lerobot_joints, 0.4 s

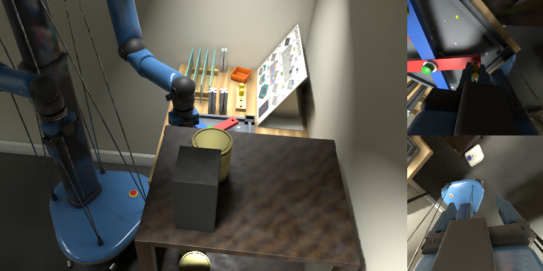R joints 0 -39 142 0 -95 0, 233 -215 190, 14 0 -99, 0 -100 0, 94. L joints -18 7 92 0 -99 -14, 456 90 117, 0 0 -100, -54 -84 0, 18. Torso joints 818. Base. Camera 1025 -688 1043, -39 62 -69, 84 55 2
{"right_j1.pos": -0.2, "right_j2.pos": -38.6, "right_j3.pos": 141.5, "right_j4.pos": -0.1, "right_j5.pos": -94.6, "right_j6.pos": 0.0, "right_grip.pos": 100, "left_j1.pos": -18.5, "left_j2.pos": 6.6, "left_j3.pos": 92.5, "left_j4.pos": 0.0, "left_j5.pos": -99.4, "left_j6.pos": -14.2, "left_grip.pos": 20, "t1.pos": 818.4, "forward.pos": 0.0, "left.pos": 0.0, "turn_left.pos": 0.0}

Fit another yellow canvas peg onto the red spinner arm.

{"right_j1.pos": -0.3, "right_j2.pos": -38.6, "right_j3.pos": 141.5, "right_j4.pos": -0.1, "right_j5.pos": -94.6, "right_j6.pos": 0.1, "right_grip.pos": 100, "left_j1.pos": -18.5, "left_j2.pos": 6.6, "left_j3.pos": 91.1, "left_j4.pos": 0.0, "left_j5.pos": -97.9, "left_j6.pos": -14.3, "left_grip.pos": 10, "t1.pos": 818.4, "forward.pos": -0.1, "left.pos": 0.0, "turn_left.pos": 0.0}
